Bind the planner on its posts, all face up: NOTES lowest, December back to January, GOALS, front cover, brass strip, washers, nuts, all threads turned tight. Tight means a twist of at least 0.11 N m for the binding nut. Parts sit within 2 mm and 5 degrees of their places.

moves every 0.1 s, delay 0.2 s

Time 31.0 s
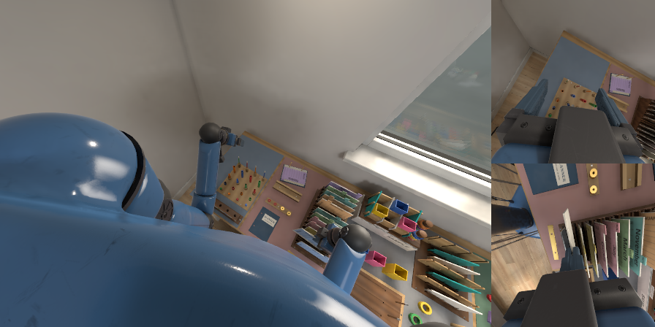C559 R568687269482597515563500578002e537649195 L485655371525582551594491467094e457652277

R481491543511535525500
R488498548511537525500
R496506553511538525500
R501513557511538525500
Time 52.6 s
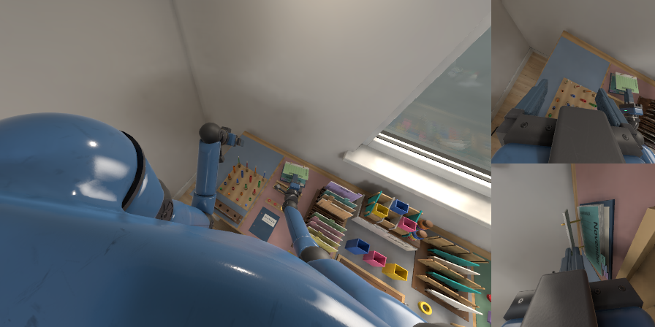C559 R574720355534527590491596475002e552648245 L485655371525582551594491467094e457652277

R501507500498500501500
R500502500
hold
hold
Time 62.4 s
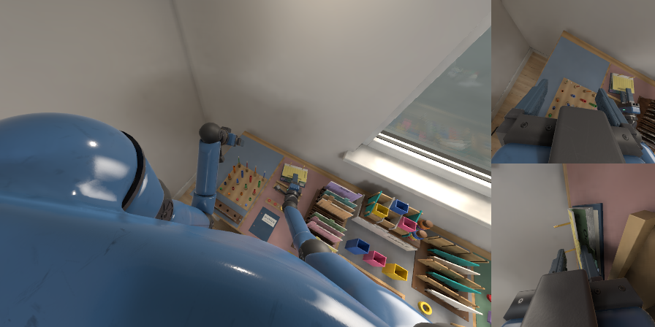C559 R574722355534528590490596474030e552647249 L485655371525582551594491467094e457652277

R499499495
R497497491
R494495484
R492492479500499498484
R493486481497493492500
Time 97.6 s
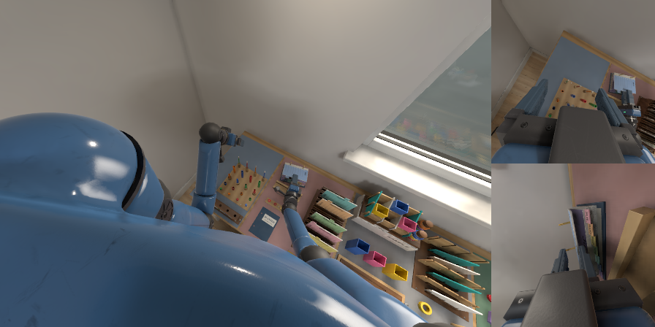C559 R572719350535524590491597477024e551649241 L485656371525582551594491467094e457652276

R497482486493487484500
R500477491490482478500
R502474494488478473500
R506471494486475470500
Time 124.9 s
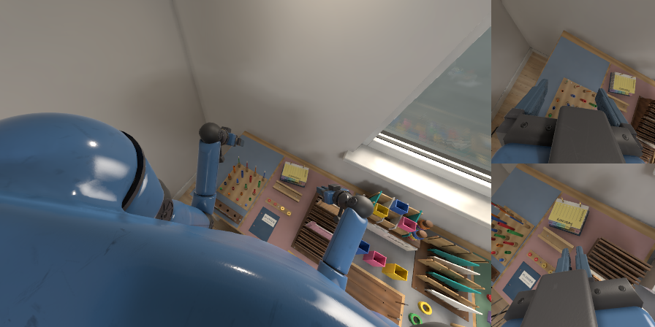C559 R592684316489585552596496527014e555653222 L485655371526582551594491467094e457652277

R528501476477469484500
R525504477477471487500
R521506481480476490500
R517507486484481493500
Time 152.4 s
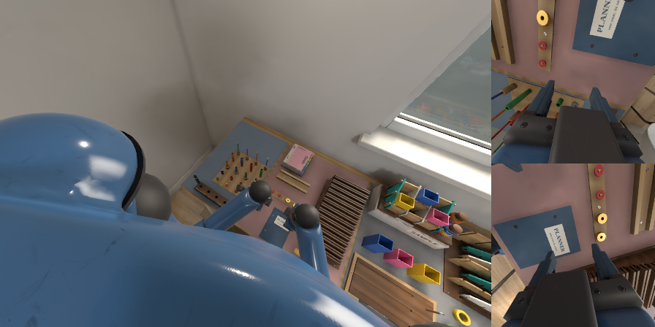C559 R549685287509597522556477579070e553651198 L518685308512597522446525420070e444652259

R501499501502499498500
hold
hold
B500496500
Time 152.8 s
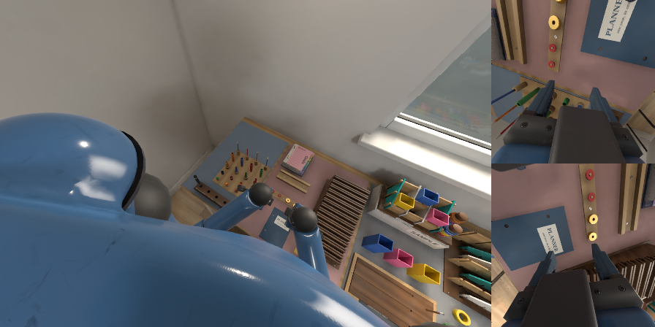C559 R550684288513595527554470579070e554651197 L519684309514596526446529421070e444652259

B499486501
L501499499 B499477503
B500474504
B500481502
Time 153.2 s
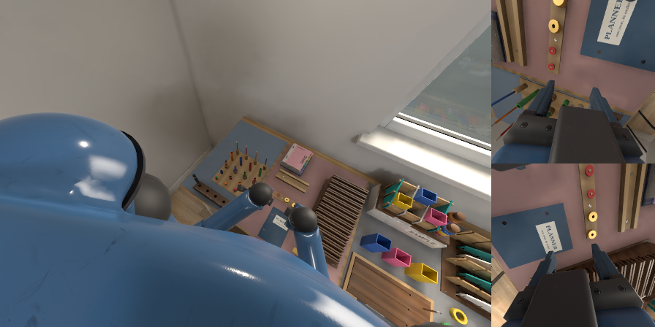C559 R551684288514595526554470579070e556651196 L520684309514596526446529421070e445652258

hold
hold
hold
hold
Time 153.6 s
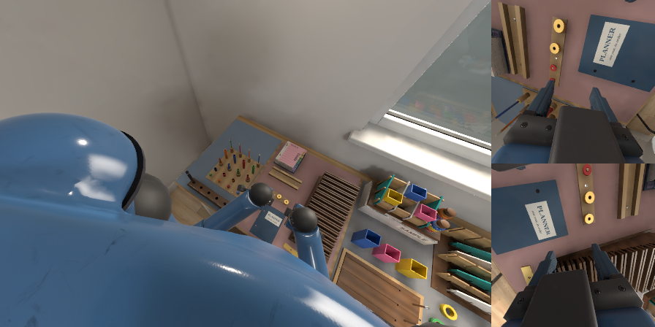C559 R549684289513595527554471579070e552651198 L519684309513596526446529421070e442652259

hold
hold
hold
hold
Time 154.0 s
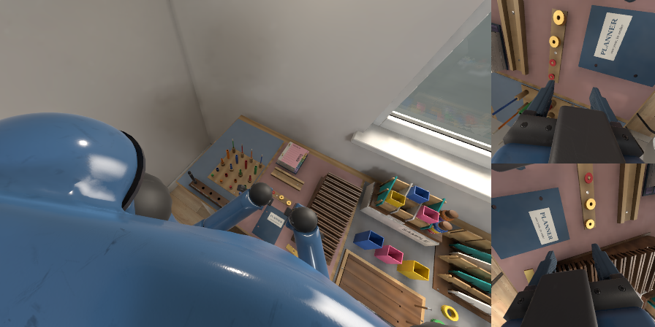C559 R550684288513595527554471579070e554651197 L519684309514596526446529421070e443652259

hold
hold
R498502493498500503500 L497502495495499501500
R496504486496501506500 L495504490491499503500
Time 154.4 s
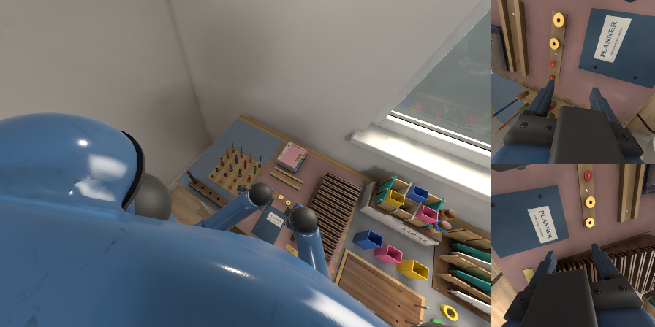C559 R550684288513595526554471579070e554651197 L520684309514596526446529421070e444652258

R494505481493501507500 L493505485489499504500
R491506480491500506500 L491506482488499505500
R489507480490499505500 L489507480489500505500
R489508481489499504500 L489508479491501505500
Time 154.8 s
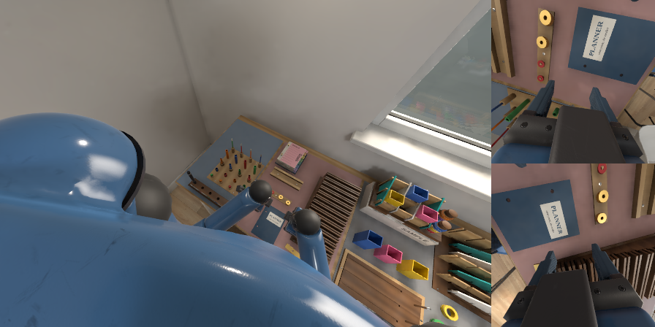C559 R547686281505598517557483581070e553650195 L516686303507599511446513417070e445652259

R490508483489499502500 L491508479493501504500
R491508487490499501500 L493507482495501503500
R495507493 L495507490498501502500
R498506498 L498507497
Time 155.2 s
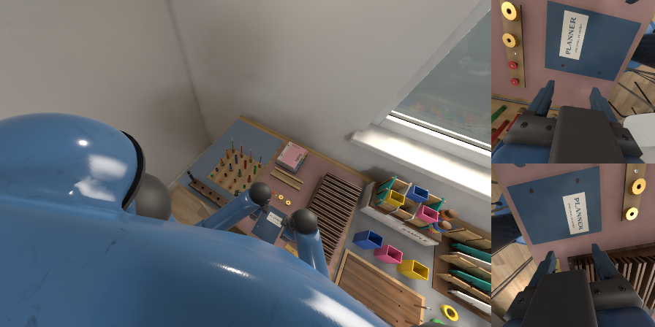C559 R542690274500600502556498583070e554651196 L512690295501600500445501417070e443652258

R500505499 L500504500
hold
L501500500
hold
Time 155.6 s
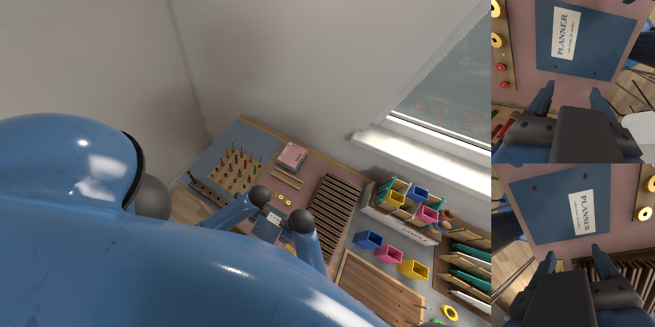C559 R542692273500600500556500583070e554651196 L511692294500600500444500417070e442652258

L500500500
hold
R500500501
R500503501 L500503500
R500507501499500500500 L500507501
R500510500 L500511501
R499512500 L500513500
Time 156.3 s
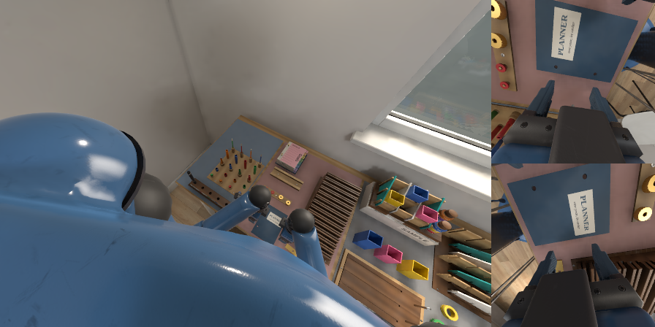C559 R542693273500600500556500583070e554651196 L511693294501600500444500417070e442652258

R500511500 L500512500
R500508500 L500508499
R498504501 L501504499
R496502502 L503501498
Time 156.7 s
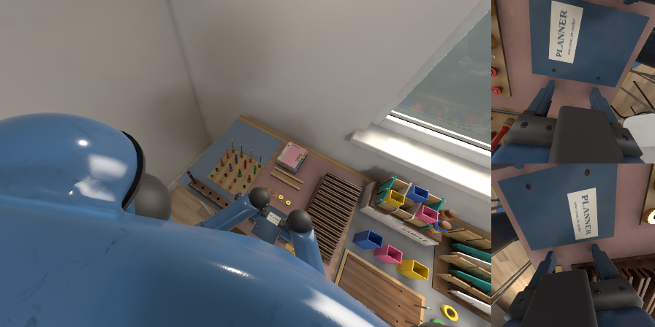C559 R542698273500600500556500583070e554651196 L511698294500600500444500417070e441652257

R496500503 L504501497
R497500503 L504501497500500500500
L504501498
R498500502 L504500498
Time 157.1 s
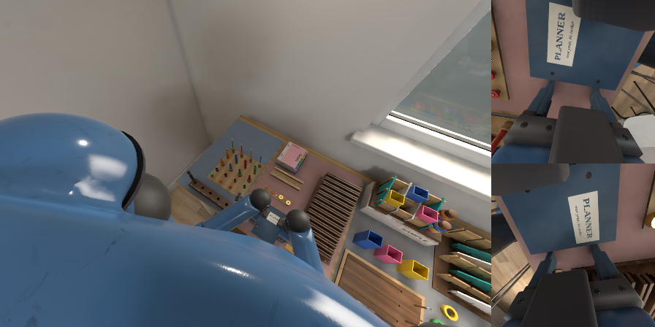C559 R541699274501600499556500583070e555651197 L512698293500600500444500417070e442652258

R498497502 L504498498
R498494502 L504495498
R498488502 L503488499
R498483503502500501500 L503482500
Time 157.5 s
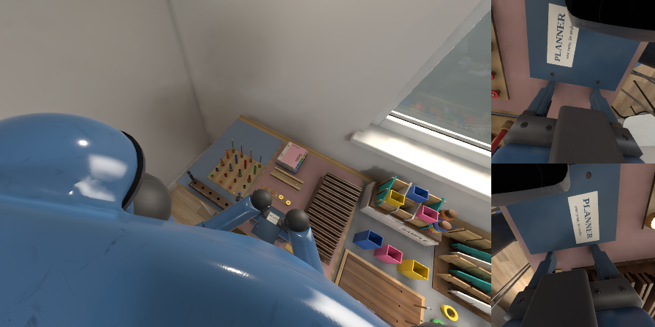C559 R541698274501600499556500583070e554651197 L512698293499600501444500417070e442652258

R499480507 L504479504500500498500
R501479511503500500500 L506479508501500498500
R504483518503501500500 L510484515502501498500
R507490524503501500500 L513489522
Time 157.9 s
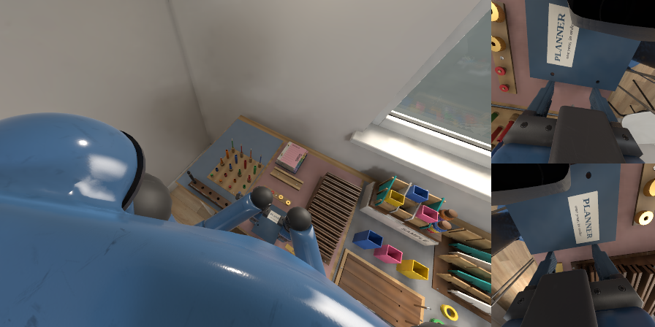C559 R541691276502600500556499583070e554651200 L513691295500600501444501417070e444652259

R509494532504500500500 L515494529501500498500
R511497538504500500500 L517497535502500497500
R514496545 L520496542502501497500
R517494551503501501500 L523493548
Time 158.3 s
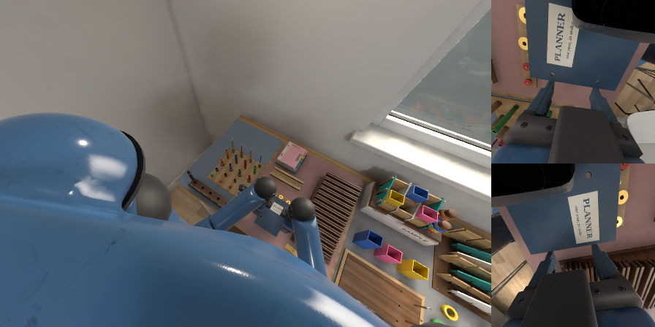C559 R546687286503600503556495582070e551653210 L517687305501600505443504418070e453653264

R519491558503501501500 L526491555501501498500
R521488562 L527489559
R522487564 L528487560
R522487563502501501500 L528487560500501498500
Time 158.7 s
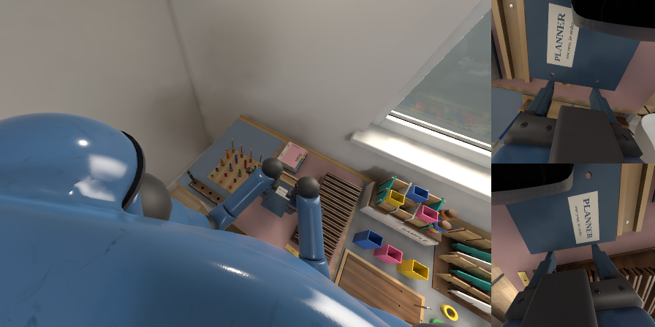C559 R555685308504600505557493582070e552651232 L527684328502600507442506419070e470651277

R521488563501501501500 L528489560
R521490561 L527491558499501499500
R519492557500501502500 L525493554
R517495552500501502500 L523495548498501499500
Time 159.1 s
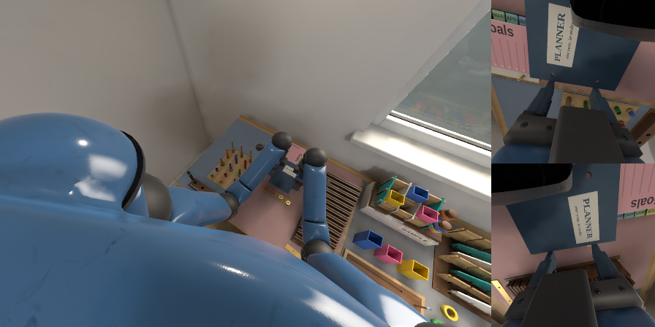C559 R566680334504600505558494581070e556643258 L538680354502600506442506419070e485641297

R514497544500500502500 L520497541498501499500
R511497538500500502500 L518498534498500500500
R508497530499501502500 L515499527498501500500
R506498524 L512499521498501499500
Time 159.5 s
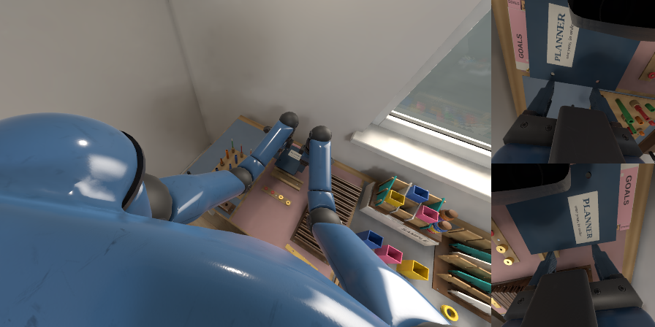C559 R575679354502600502559497581070e561629276 L547679374501600503441503419070e496627313

R503500518500500502500 L509500514498500499500
R501502512 L506502507498500499500
R499502506 L505503502
R498501503501500501500 L503503499
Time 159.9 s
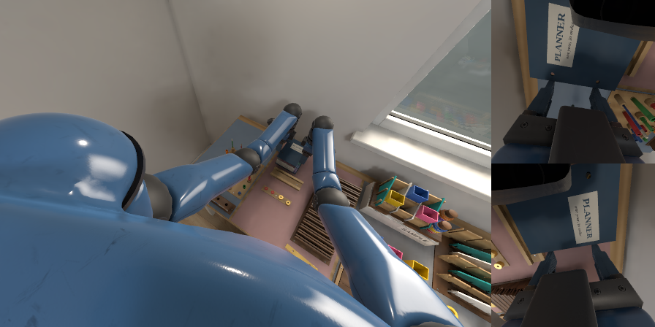C559 R578680363501600499559500580070e563620284 L551680383499600500440500420070e501616321

hold
hold
hold
hold
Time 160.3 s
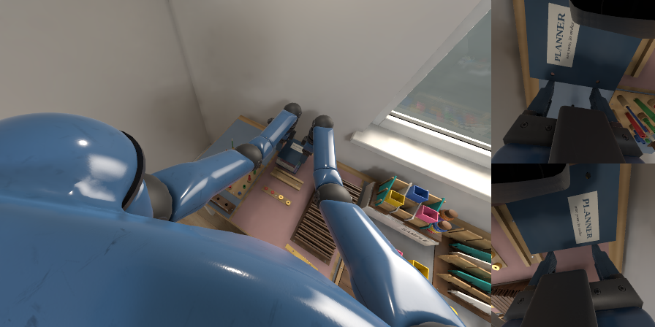C559 R578680363501600499559500580070e564620285 L551681384500600500440500420070e501616321

R497501500501500502500 L503500497500500501500
R497502499 L503500496
R497502500501500502500 L503500496
R497502501 L503502497
R497504502 L503505498
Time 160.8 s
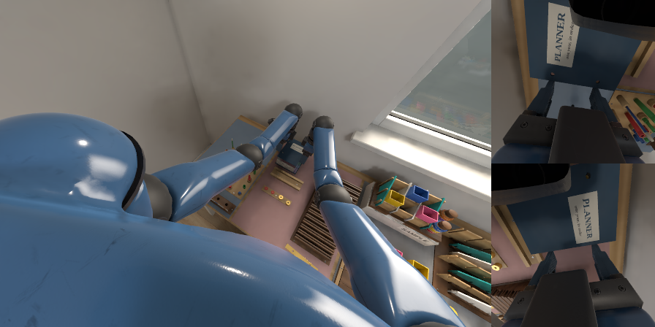C559 R578681362500600499560501580070e564620284 L551681383498600501440499420070e501616321

R497507502 L503507498
R497509502 L503509498
R497510502 L503511498
R497507502 L503508498
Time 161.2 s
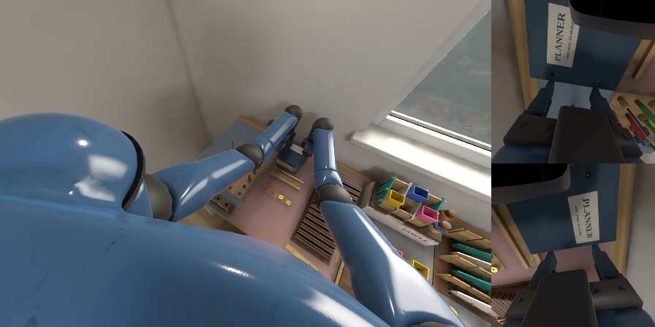C559 R579684362499600499559501580070e564620284 L551684383498600501441499420070e502615321

R497504501 L502505498
R500501500 L500501500
R502499498 L497499501
R504496496 L495496503499500500500
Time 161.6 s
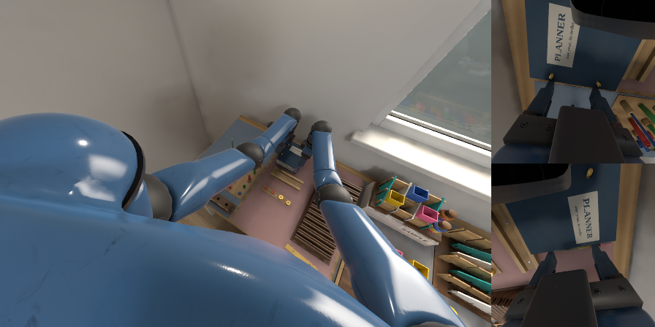C559 R578687362499600499559501580070e564620284 L551687383498600501440499420070e502614322

R505492496 L495493503
R504484497 L496484502
R502478496500501500470 L496477501
R499480489 L491475501501494499500
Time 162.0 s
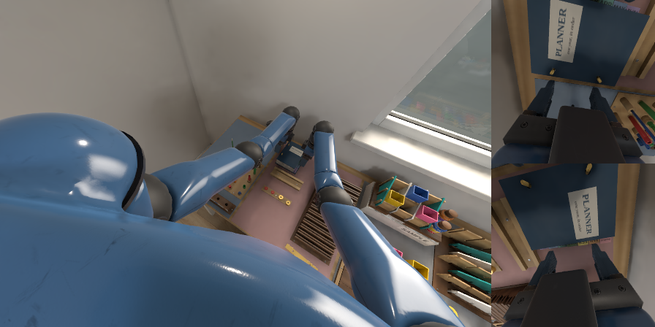C559 R580685361498600500559501580070e565622283 L549684384498600500440499420070e501615322

R497486480501500500500 L485477500501487497500
R494492470502500500500 L478481498501481495500
R491495463503501499500 L473482496501476494500
R489498457504501499500 L468483494502473492500
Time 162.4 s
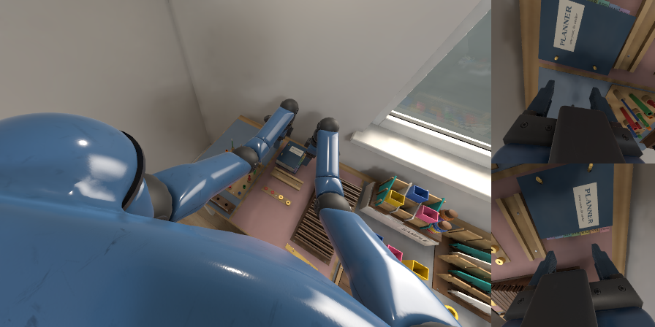C559 R579677355499600502560499580070e563630274 L544674385502600501451502413070e494622319

R488501452505501499500 L466483494503471491500
R486503447505501499500 L463484493503469490500
R486503444505501500500 L462485491503467489500
R486503441505501500500 L460485490503466489500
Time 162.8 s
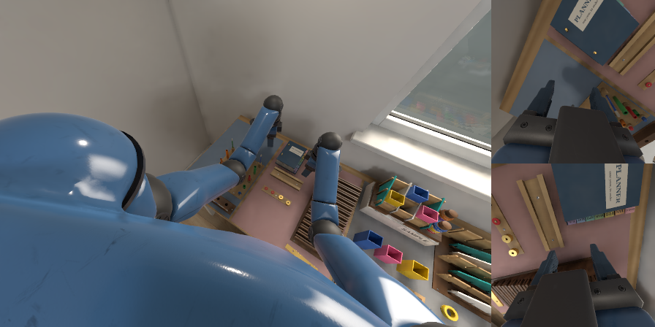C559 R574676336500600509561492579050e558645253 L530666383513599508492509401070e482635312

R485504438504502500500 L460485490504466488500
R485504437 L459485490504467487500
R485504436501501500500 L460485489504468487500
R485505436499501500500 L461486490504469487500
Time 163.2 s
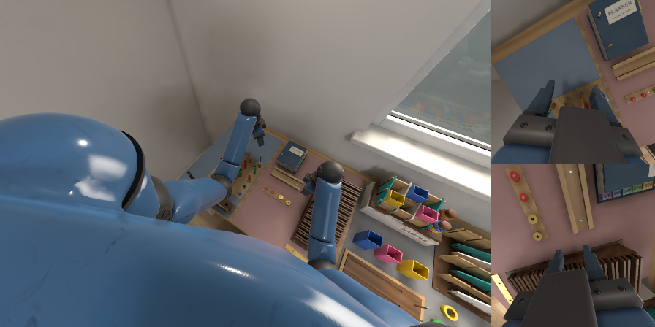C559 R567678310501599516563487577040e553652225 L513660379523595522544510411070e469644300

R486506436498501501500 L463487490504470488500
R488507438496501501500 L466488490503472488500
R489508441495501501500 L469489491503475489500
R490510446494501501500 L474491493502480491500
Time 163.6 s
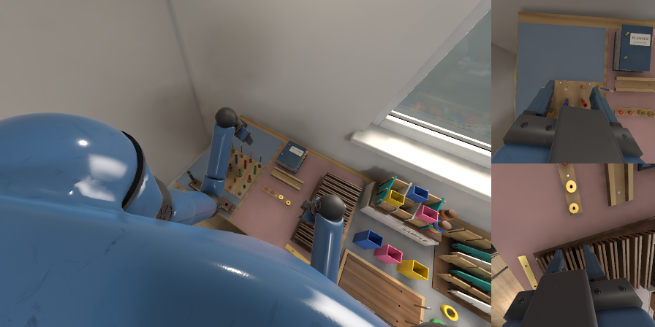C559 R561680282501599516564488576040e548651197 L496654375527588540581502441070e461650288

R492511450494500501500 L480494494502485493500
R494514456494500501500 L489497497501491496500
R496516463494501500500
R500520475494501500500
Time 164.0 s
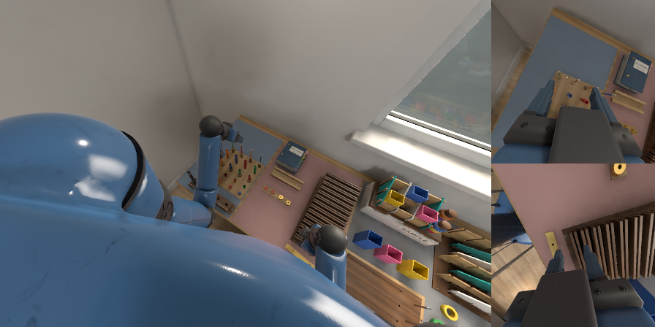C559 R556684259500600507565495576040e546643176 L485650372526583550594492466070e458651281

R502522485496501499500
R502516494498501499500
R501509498
R500504500
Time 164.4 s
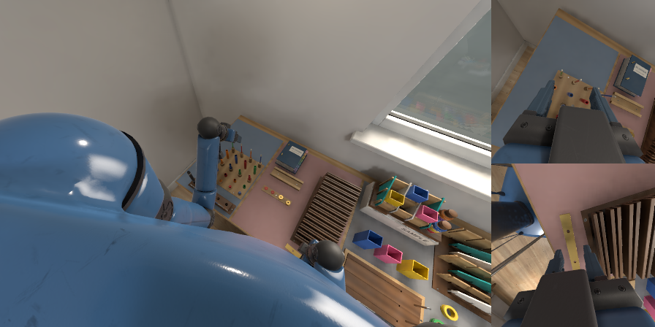C559 R556693249500600500566500575040e545640170 L485650372526583550594491467070e458651281

hold
R500500500
hold
hold
R500504500
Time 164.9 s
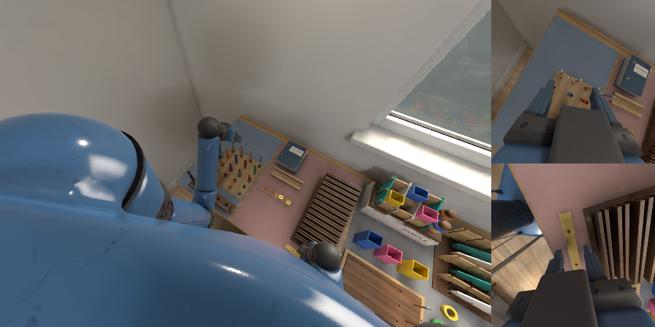C559 R556694249500600500566500575040e545640170 L485650372526583550594491467070e458651281

R500508499
R500508499
R500507500
R500505500
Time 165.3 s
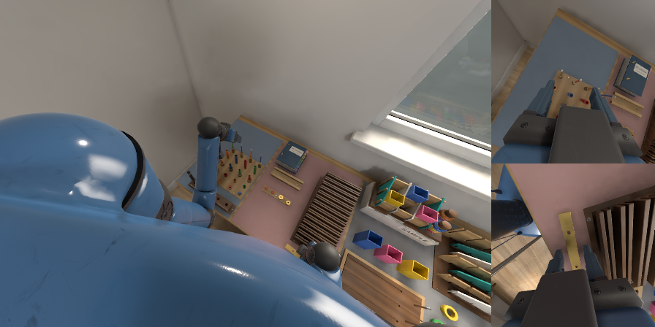C559 R556697249500600500566500575040e544640169 L485650372526583550594491467070e458651281

R500503500500500500470
hold
hold
hold
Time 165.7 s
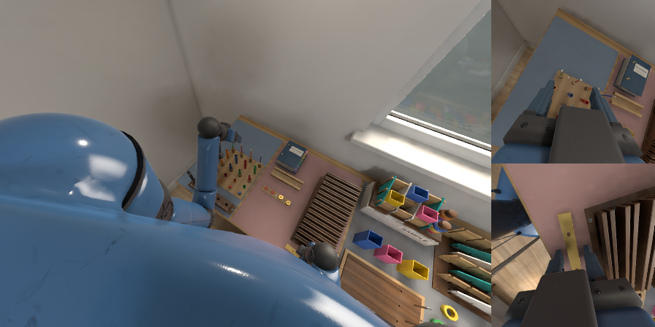C559 R556699249500600500566500575040e544640169 L485650372526583550594491467070e458651281

hold
hold
hold
hold
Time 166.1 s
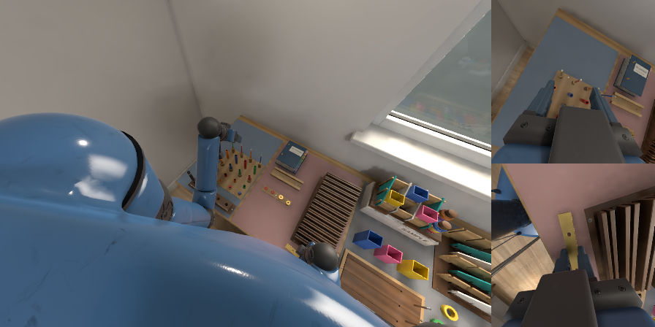C559 R556699249500600500566500575019e544640169 L485650372526583550594491467070e458651281

R500499500
R500496500
R500492500
R500488500
R500484501
R500479506502503501500
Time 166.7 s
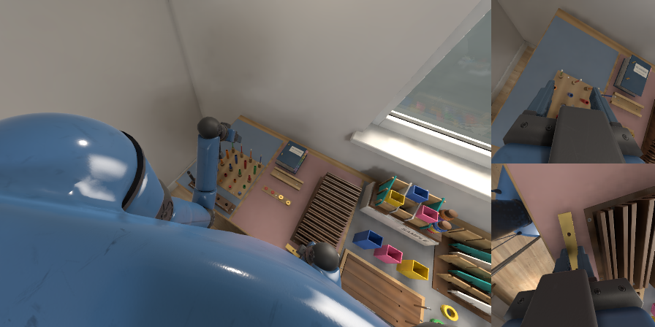C559 R556696249500600500566500575019e544640169 L485650372526583550594491467070e458651281

R502477513505506501500
R507477522508511500500
R512478530510516500500
R516479537512519500500
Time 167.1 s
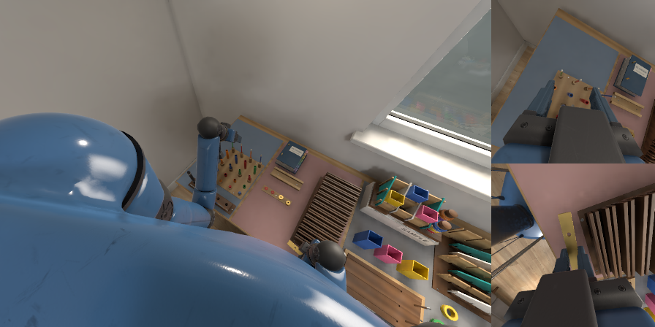C559 R557687253500600505571496570019e543642173 L485650372526583550594491467070e458651281

R520480542513522500500
R524481545513524501500
R526481547514525502500
R528480549516525502500
